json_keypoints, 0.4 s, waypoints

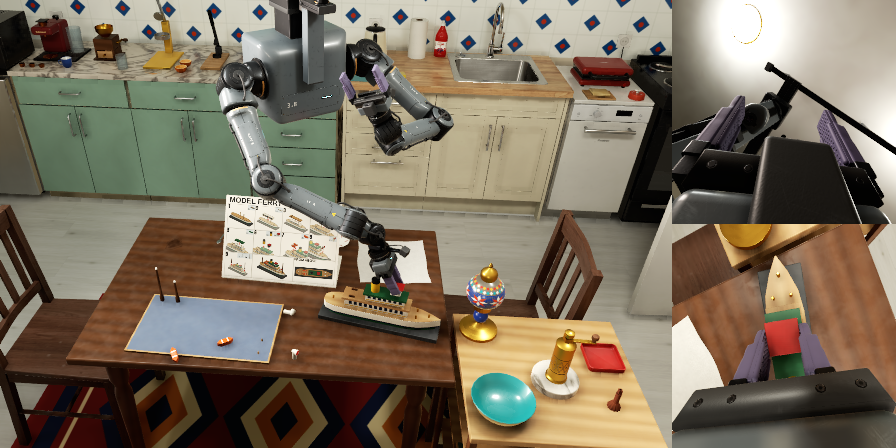R 599 15 163, 33 30 -90, 66 -75 -1, 37. L 384 -10 795, -12 -45 88, 78 50 37, 94. Base. Camera 1710 -924 1379, -70 44 -56, 53 85 1
{"right": {"points": [559.4, -20.9, 270.9, 579.8, 36.7, 163.7, 617.8, -6.3, 163.2]}, "left": {"points": [398.9, 44.0, 688.4, 428.5, 18.8, 815.4, 339.2, -38.5, 773.8]}, "base": [0.0, 0.0, 0.000]}

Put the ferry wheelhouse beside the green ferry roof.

{"right": {"points": [559.5, -20.8, 261.2, 583.1, 33.0, 153.9, 614.6, -2.6, 153.5]}, "base": [0.0, 0.2, 0.000]}
